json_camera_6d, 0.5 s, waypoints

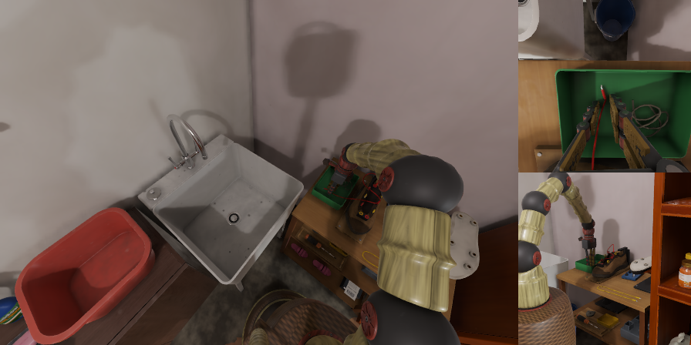R 366 87 945, 0 58 81, 59 -66 47, 22. Base. Head 39 54. Camera 841, 0 -59 -81
{"arm": {"position": [0.366, 0.087, 0.945], "rotation": [-0.810, -0.477, 0.341, 0.587, -0.659, 0.471], "gripper": 0.022}, "base": [0.000, 0.000, 0.000], "head": [0.674, 0.941]}

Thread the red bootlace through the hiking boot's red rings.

{"arm": {"position": [0.366, 0.090, 0.947], "rotation": [-0.810, -0.479, 0.339, 0.587, -0.661, 0.468], "gripper": 0.012}, "base": [0.000, 0.000, 0.000], "head": [0.673, 0.941]}
